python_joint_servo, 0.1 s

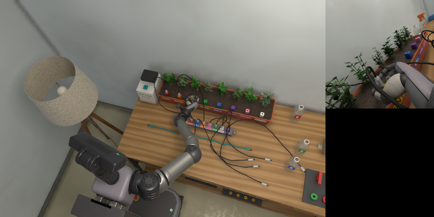R joints 69 34 78 72 -19 55 23, 707 -163 935, 90 41 -18, 41 -91 -3, 2, tips 15 29 90, 16 48 91, 5 38 53, -8 36 47. Torso joints 821. Base. Camera -77 -475 2460, 38 27 -89, 32 -94 -15
arm.servo_j([1.199, 0.600, 1.365, 1.249, -0.330, 0.954, 0.398])
arm.gripper.move(0.002)
arm.move_thumb(0.015, 0.029, 0.090)
arm.move_index(0.016, 0.048, 0.091)
arm.move_middle(0.005, 0.038, 0.053)
arm.move_ring(-0.008, 0.036, 0.047)
torso.move(0.821)
base.move(0.000, 0.000, 0.000)

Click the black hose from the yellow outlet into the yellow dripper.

arm.servo_j([1.205, 0.593, 1.355, 1.246, -0.273, 0.943, 0.346])
arm.gripper.move(0.000)
arm.move_thumb(0.018, 0.049, 0.079)
arm.move_index(0.021, 0.028, 0.074)
arm.move_middle(0.005, 0.038, 0.052)
